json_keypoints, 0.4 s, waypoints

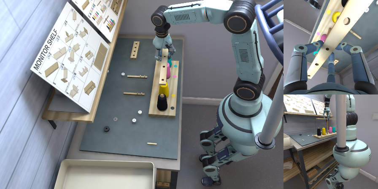R 385 -185 1138, -3 1 -100, 100 -4 -3, 31, tips 0 -30 147, 15 12 145, -17 12 144. Base. Camera 374 771 2053, 10 -61 -79, -100 -6 -8
{"arm": {"points": [388.6, -185.4, 1258.4, 360.1, -183.6, 1139.1, 410.8, -185.8, 1137.8], "thumb": [0.0, -30.3, 147.0], "index": [15.1, 12.3, 144.6], "middle": [-16.7, 12.0, 144.1]}, "base": [0.0, 0.0, 0.000]}

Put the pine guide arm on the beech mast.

{"arm": {"points": [388.5, -185.4, 1244.2, 367.6, -183.9, 1124.7, 403.2, -185.5, 1123.8], "thumb": [0.0, -11.3, 140.0], "index": [14.5, -0.2, 141.6], "middle": [-17.6, 2.0, 142.9]}, "base": [0.0, -0.1, 0.000]}
